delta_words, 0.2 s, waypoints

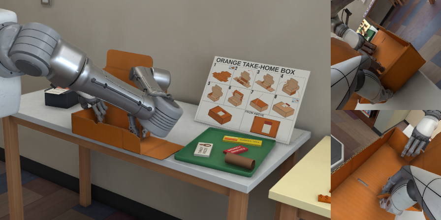R -65 609 1573, 20 98 -9, -82 21 54, 0, tips 17 42 133, 24 57 131, 6 58 130, -12 123 130. L -271 597 1717, 13 96 26, -81 -5 59, 34, tips 17 -39 135, 26 -104 137, 6 -73 133, -13 -68 127. Base. Camera 1394, 1 31 95, 100 -4 0

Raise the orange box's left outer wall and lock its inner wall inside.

R right 2 down 15 near 5 tipnear 4 tipright 2t504518492i499495498m500490495r502490504 L left 3 down 7 away 2 tipnear 1 tipright 2 close 15t503484495i500500500m500505499r501513494 B500500500
